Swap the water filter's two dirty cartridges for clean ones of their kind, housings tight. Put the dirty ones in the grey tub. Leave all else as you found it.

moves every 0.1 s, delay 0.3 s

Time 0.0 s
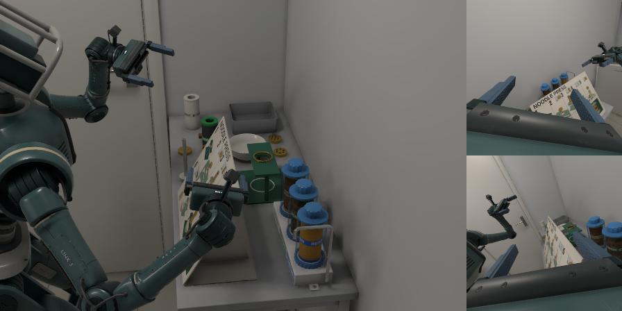C531 R488686536498507600598519500110e430729476 L450658629589507456457543421110e382718689

hold
R500498500 L500498500
R500493500e500493500 L500493500e500493500
R500485500e500485500 L500485500e499485500
R500478500e500478500 L500478500e500478500
R500474500e501476500 L500474500e502474500
R500473500e502475499 L500473500e503473500
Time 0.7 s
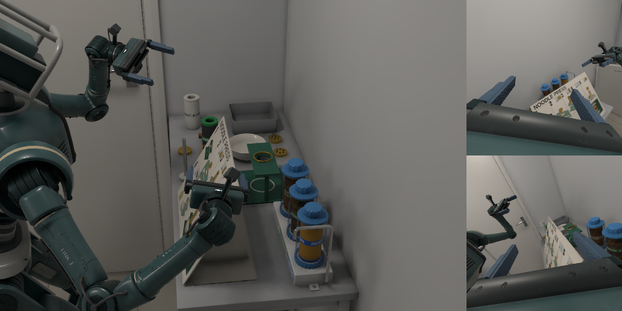C531 R488684536498507600598519500110e430728476 L450656629589507455457543421110e382717689

R500475500e501477499 L500475500e502476500
R500478500e500479500 L500478500e500479500
R500479500e500479500 L500479500e499479500
R500480500e499480500 L500480500e499480500
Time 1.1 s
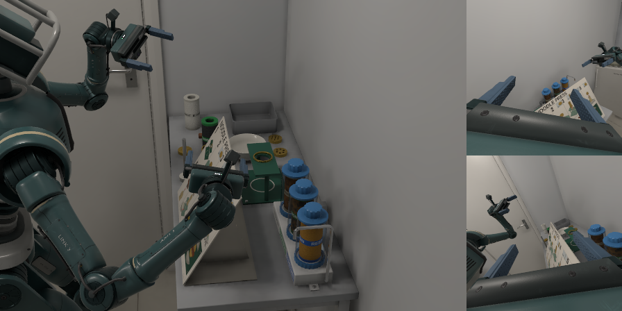C531 R488674536498508600598519500110e431718476 L450645629589507455457543421110e383707689

R500480500e500479500 L500480500e500480500
R500479500e500479500 L500479500e500479500
R500479500e500479500 L500479500e500479500
R500480500e500479500 L500480500e499480500
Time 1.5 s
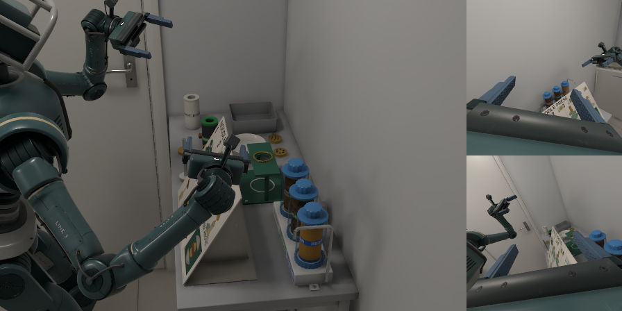C531 R488665536498507600598519500110e431709476 L450636629589507455457543421110e383698689

R500483500e498481501 L500483500e497483500
R500489500e497486501 L500489500e495489499
hold
L500500500
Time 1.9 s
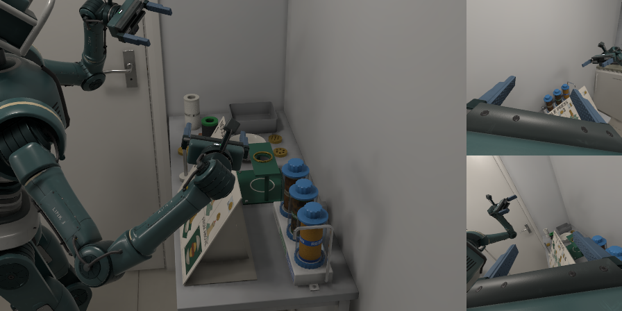C531 R488656536498508600598519500110e431700476 L450628629589507455457543421110e383689689

hold
hold
hold
B502500498
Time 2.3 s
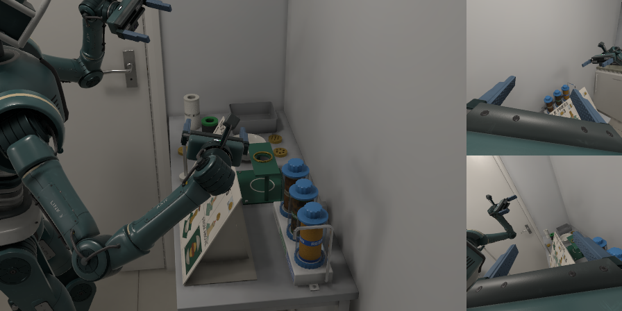C531 R488654536498507600598519500110e430696476 L450626629589507455457544421110e381686688

R500500500 B510499492
B524498482
B538497471
B550495461
B559494455
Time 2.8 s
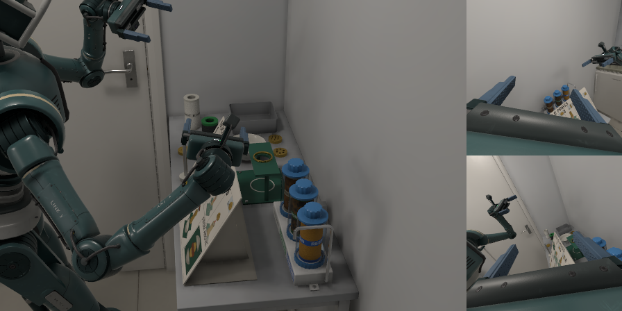C531 R488654535499507600598519499110e430696476 L451626629589507455457544421110e384686689

B563493452
B564493450
B561493452
B554494457
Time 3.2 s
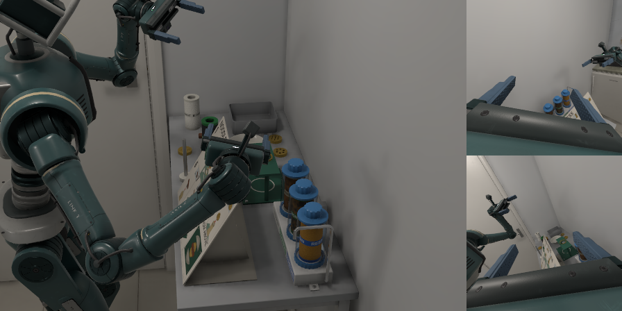C531 R503654526509508599598519489110e439696473 L476626624584507446449543426110e414686690

B544496465
B533497474
B518498486
hold
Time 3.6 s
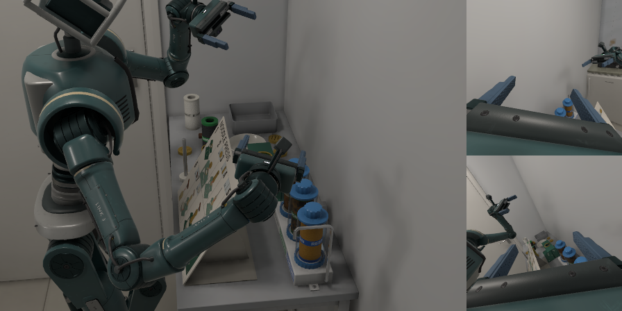C531 R521655512523508597595519476110e449696469 L507626612576507435439543434110e454686686

hold
hold
hold
hold
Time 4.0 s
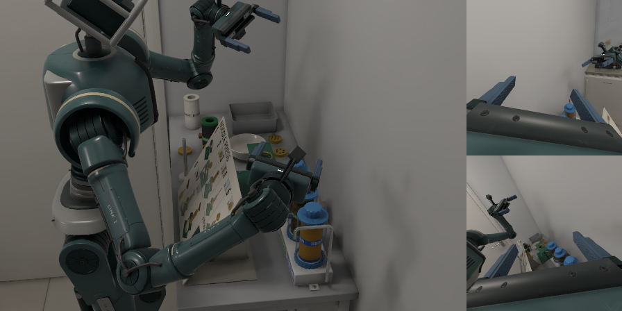C531 R527655506528507596594519471110e453696466 L518626607572507431436543437110e469686683

hold
hold
hold
hold
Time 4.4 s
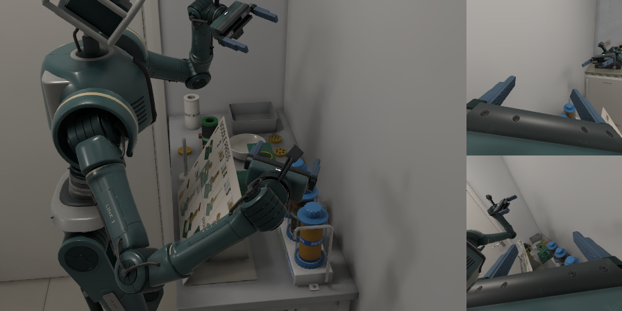C531 R526654506528507596594519471110e453696466 L517626607572507431436543437110e469686683

R503499511506498507460 L503502501500500501467
R506497523512497516460 L505505502499499503500
R510494537519494526460 L509508503498499504500
R512491545525493534464 L510510504498499505500
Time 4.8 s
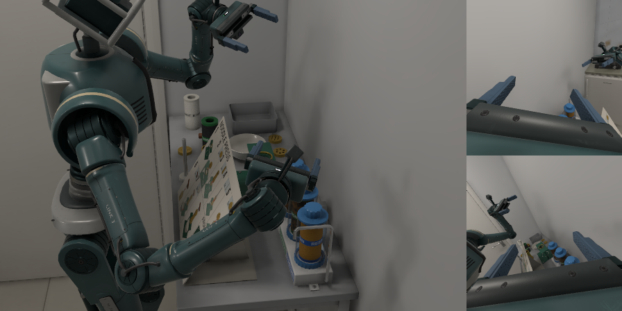C531 R526654506528507596594519471110e453696466 L517626607572507431436543437110e469686683

R513488548528491539500 L512512505498499506500
R513485547529490541500 L514515507498498508500
R514483545529489542500 L516517508498497509500
R515483542528489543500 L516519510498496510500
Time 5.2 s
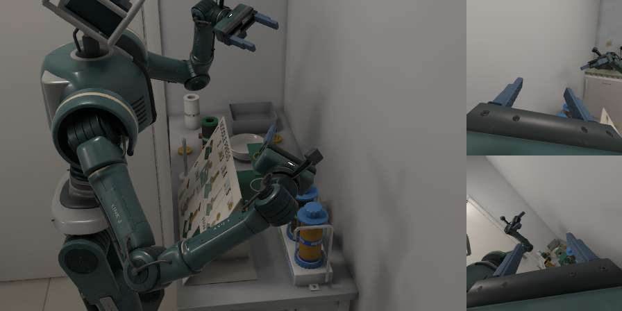C531 R529652520521491597583555487080e457700471 L520629608573509432434539435078e468688683

R516483538526488542500 L515520511498496510500
R517484537526487543500 L514521512499496510500
R518486537525486543500 L513520514499495510500
R518488537524485543500 L511521515500495510500
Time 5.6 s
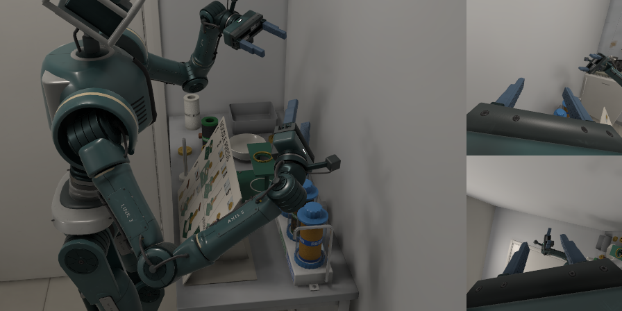C531 R535645539519464591536589527062e461705480 L527636611574516434433528432077e466690684

R518491538523485544500 L509521517501494510500
R519494539521485545500 L508520518501494510500
R519499540520485546500 L507520519501493510500
R518503541518486545500 L505519520502493509500
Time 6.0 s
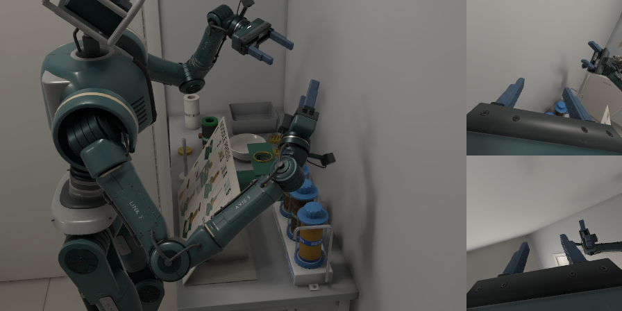C531 R542639554529448580473576559062e466706486 L532644617575526439434518427077e463691685

R516509543517487546500 L503519521503492509500
R515514545516487548500 L502519522503492509500
R513521546513489549500 L500519522503492509500
R511527546511491549500 L499518522503492509500
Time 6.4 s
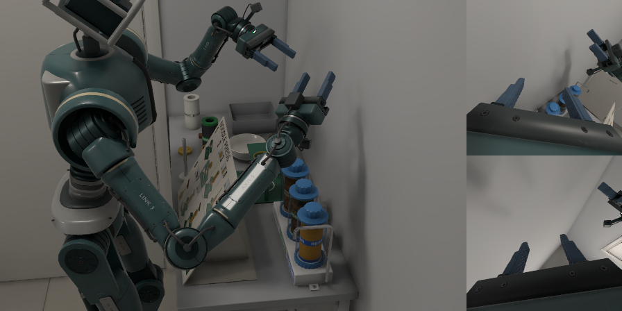C531 R550638571546451574425523562062e474699486 L535653625576537446439510421077e460691688

R508533545509494550500e528456512 L497518522503491508500
R505539543507497551500 L497518522503491508500e491501506
R502544537504502551500 L496518521502492507500
R498550534502506552500 L496520520502492507500
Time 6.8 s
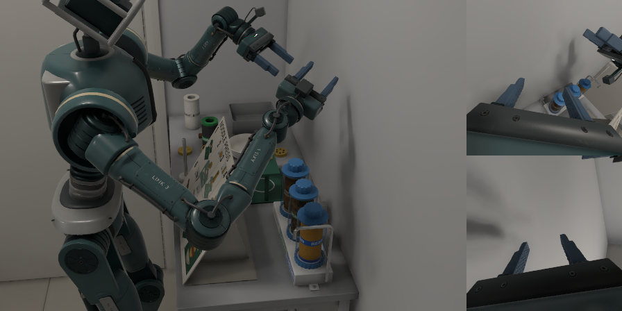C531 R555645591561473575423456547062e486683488 L535660634576549457448506415077e457689692

R495554526499510551500e516483532 L495521519502492507500
R493554517497514549500e513487533 L495521517502493506500
R492554507495520547500e510492533 L495522515502493506500
R490552499494524545500e508495535 L496523513501494506500
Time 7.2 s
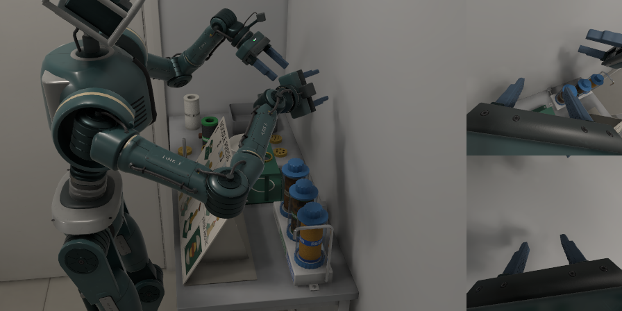C531 R556663607566516573475413541062e495670498 L533668643575558468458504409077e452690695

R489548491492528542500e506496534 L496522511500495505500
R488544484490531540500e504497533 L496519509500496503500
R486538478489534537500e503496532 L497517506500497503500
R484532475488536534500 L498514504500497503500
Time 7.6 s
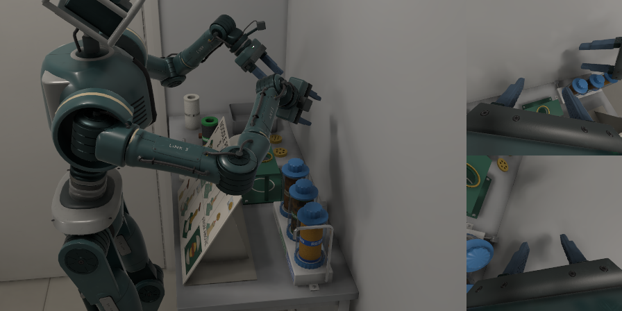C531 R553686612556563555546422543062e500667512 L531677649572565476467502406077e447691697

R483526474488537531500 L498511503
R483520475488535528500 L498508502500499501500
R486513480490528522500
R490508486493520515500
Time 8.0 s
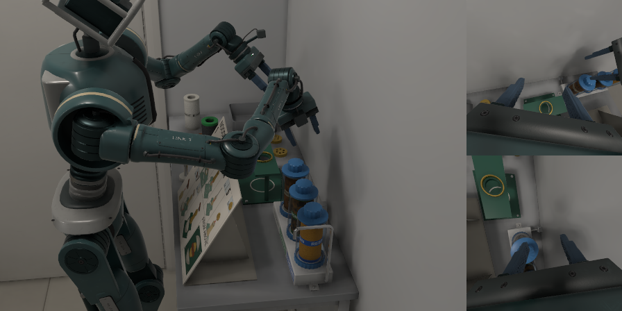C531 R548702604530593522593466517062e501665525 L530685652570569480472501404077e443693698

R495504493496510507500
R498501497498504503500
hold
hold
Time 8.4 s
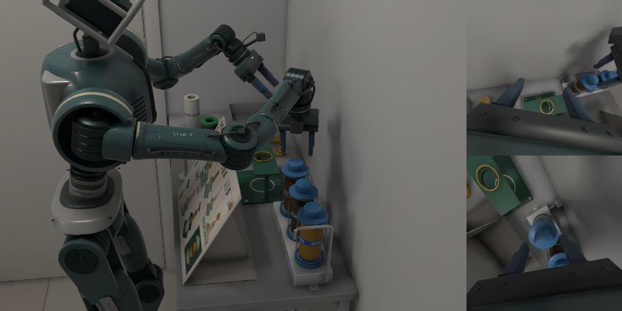C531 R542709596502600501598498479062e500666533 L529687653569569481473500404077e442693698

hold
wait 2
R501510500
R501520499500500499500
R501524499
